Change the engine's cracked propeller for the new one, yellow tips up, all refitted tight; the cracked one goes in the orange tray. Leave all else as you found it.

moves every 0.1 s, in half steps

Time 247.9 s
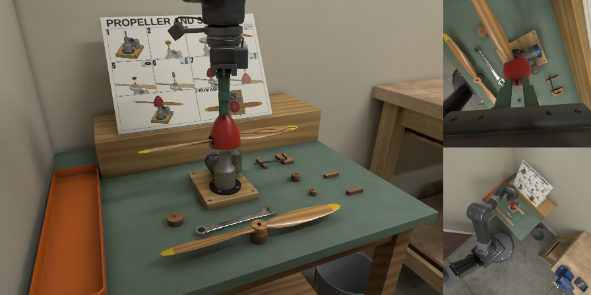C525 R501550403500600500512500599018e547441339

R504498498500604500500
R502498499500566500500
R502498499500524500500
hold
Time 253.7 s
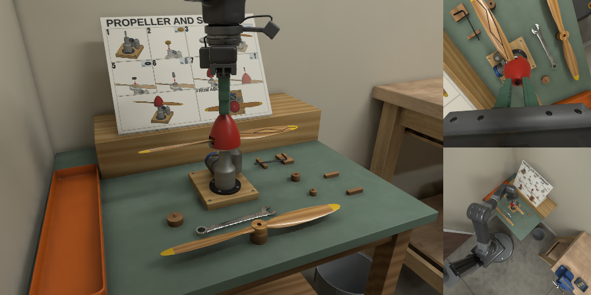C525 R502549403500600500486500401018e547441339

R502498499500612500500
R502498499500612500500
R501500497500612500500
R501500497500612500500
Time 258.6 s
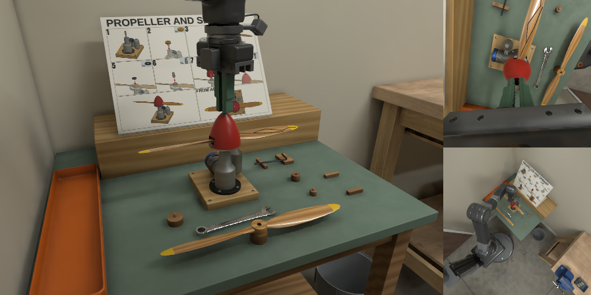C525 R501549403500600499574499433007e547441339

R502498499503388501500
R502498499501388502500
R502498499500388500500
R504498498500388500500
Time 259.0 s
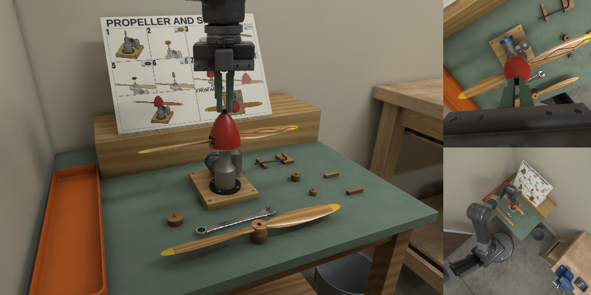C525 R501549403500600500600500510007e547441339

R504498498500396500514
R504498498500436500511
R504498498500476500500
hold
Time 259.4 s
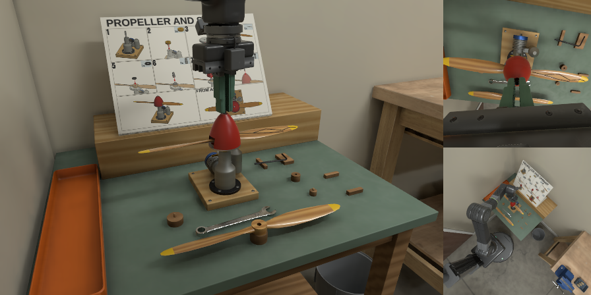C525 R501549403500600500583500556007e547441339

hold
hold
hold
hold
R501500497500546500500
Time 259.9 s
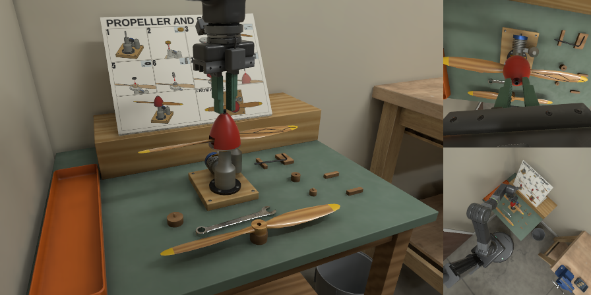C525 R502549403500600500583500556018e547440339

R501500497500594500500
R502498499500612500500
R502498499500612500500
R502498499500612500500
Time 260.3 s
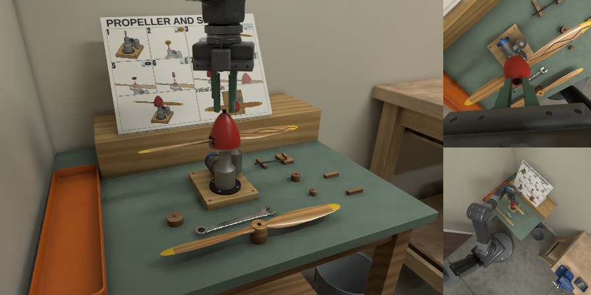C525 R501549403500600500597500475018e547441339

R502498499500612500500
R502498499500610500500
R502498499500610500500
R502498499500612500500
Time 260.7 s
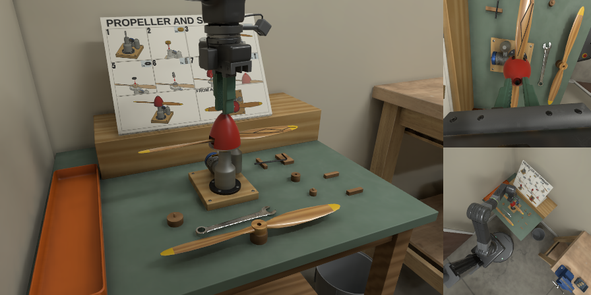C525 R501549403500600500547500412018e547441339

R504498498500612500500
R504500498500612500500
R502500499500612500500
R501498497500612500500
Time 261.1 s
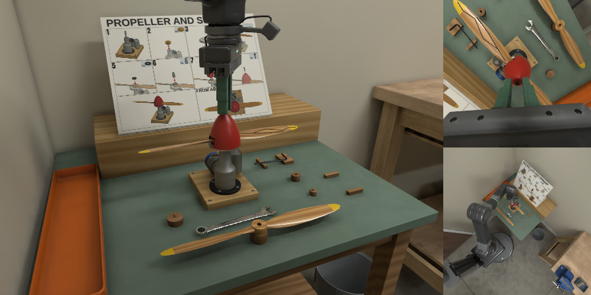C525 R501549403500600500466500406018e547441339

R501498497500612500500
R502498499500612500500
R502498499500612500500
R504498498500612500500
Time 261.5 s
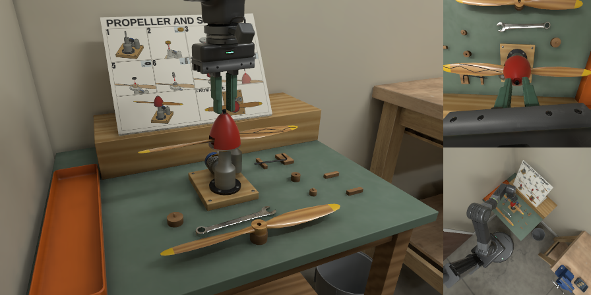C525 R501549403500600500407500462018e547441339

R504498498500612500500
R502498499501612502500
R502498499501612502500
R501498497500612500500
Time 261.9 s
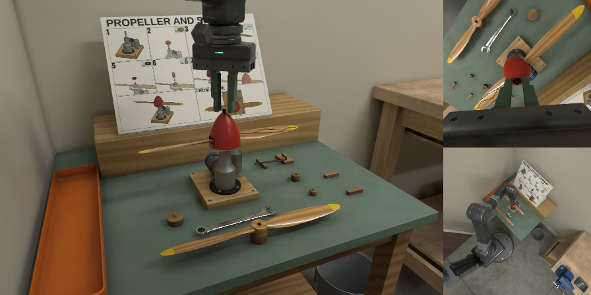C525 R501549403500600500410500543018e547440339

R501498497500612500500
R502500499500610500500
R504498498500610500500
R504498498501612502500
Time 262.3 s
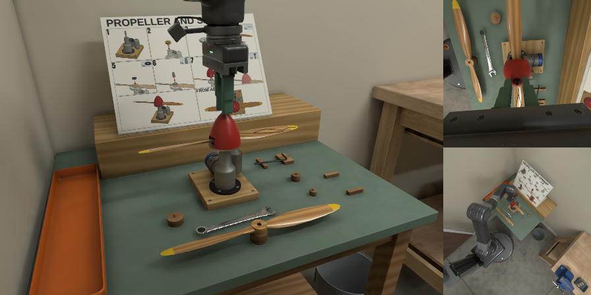C525 R501549403500600500471500596018e547441339

R502498499501612502500
R502498499500612500500
R502498499500604500500
R502498499500566500500
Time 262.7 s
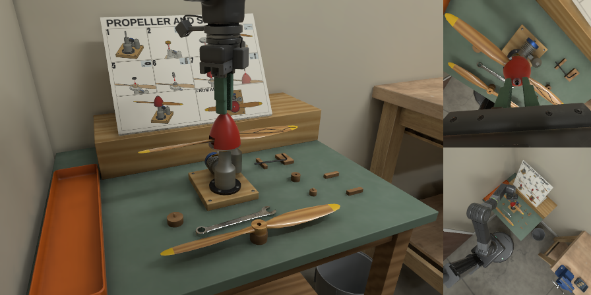C525 R501549403500600500540500592018e547441339

R504498498500524500500
hold
R501498497500500500482
hold
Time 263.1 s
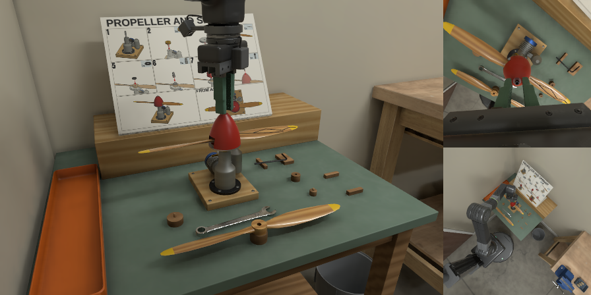C525 R501549403500600500550500587018e547441339

hold
hold
hold
hold
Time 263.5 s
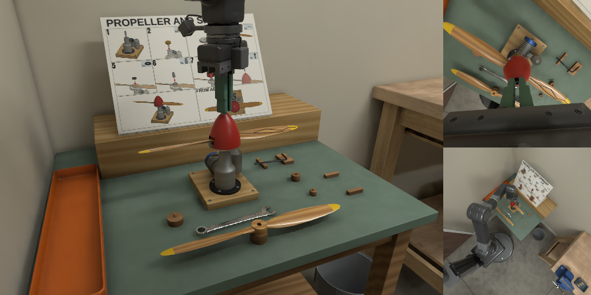C525 R501549403500600500550500587006e547441339

R502500499501492502500
R502500499501454502500
R502500499500412500500
R502500499500392500500
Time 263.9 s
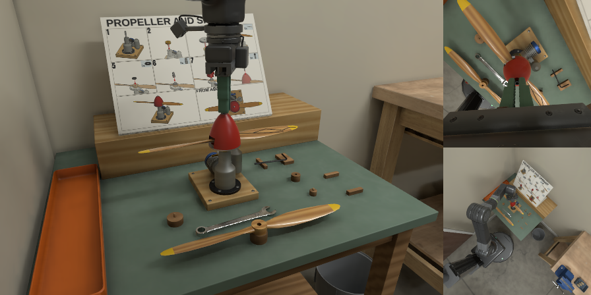C525 R501549403500600500508500600006e547441339

R502500499500388500500
R502500499500388500500
R502500499500388500500
R502500499500388500500
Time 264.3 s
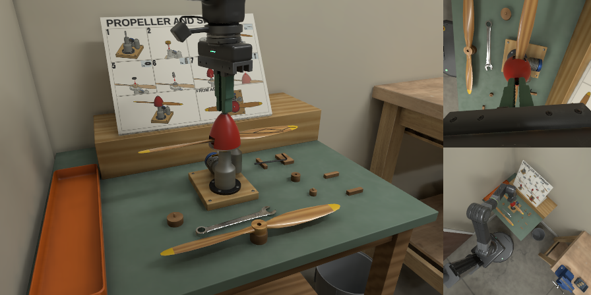C525 R501549403500600500440500580006e547441339

R502500499500388500500
R502500499500388500500
R502500499500388500500
R502500499502388499500
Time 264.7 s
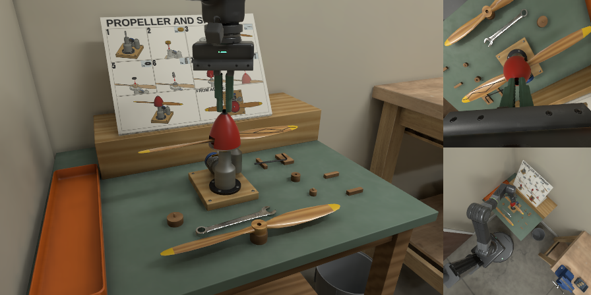C525 R501549403500600500400500499006e547441339

R502500499502388499500
R502500499500388500500
R502500499500390500500
R502500499500390500500
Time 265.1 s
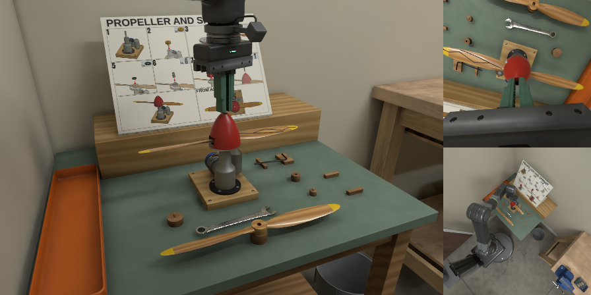C525 R501549403500600500426500433006e547441339

R502500499500388500500
R502500499500388500500
R502500499500388500500
R502500499500388500500
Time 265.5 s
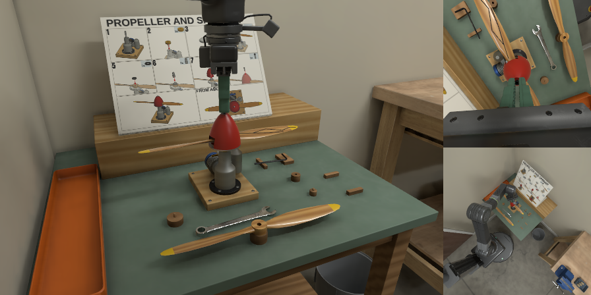C525 R501549403500600500510500401006e547441339

R502500499500388500500
R502500499500388500500
R502500499501388502500
R502500499501388502500
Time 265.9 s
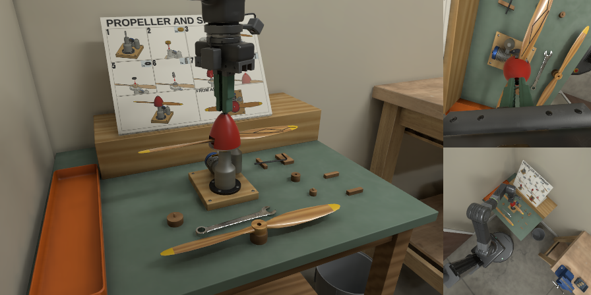C525 R501549403500600500581500441006e547441339

R502500499500388500500
R502500499502388499500
R502500499500388500500
R504500498500388500500
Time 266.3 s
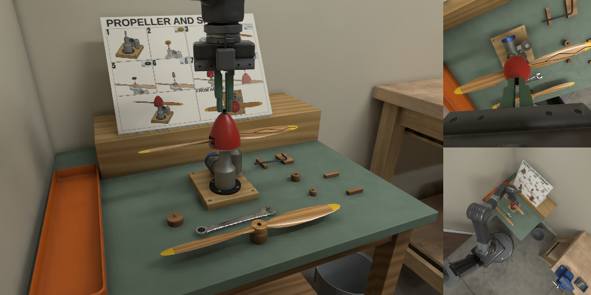C525 R501549403500600500598500520006e547441339

R504500498500396500514
R501500497501434502512
hold
hold
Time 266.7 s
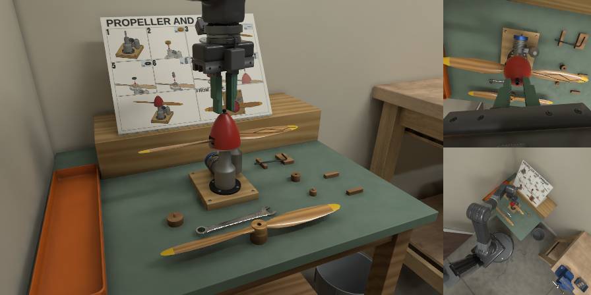C525 R501549403500600500583500556020e547440339

R504498498
hold
R504498498500500500500
R502498499
hold
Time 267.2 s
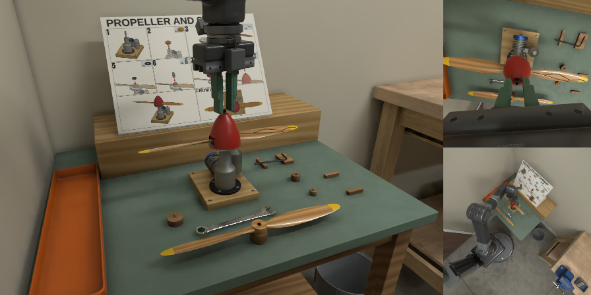C525 R501549403500600500583500556018e547440339

hold
hold
R506482498501510502540
R507468497502524504540
R507474497499554509540
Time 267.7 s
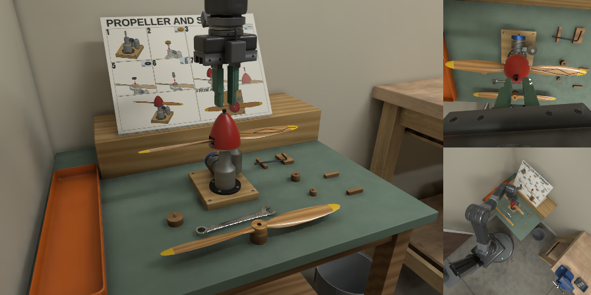C525 R502545402498600501589502545018e549439337

R506492498498586512540
R506500500495602515540
R506500498494604518540
R506500500492604516534
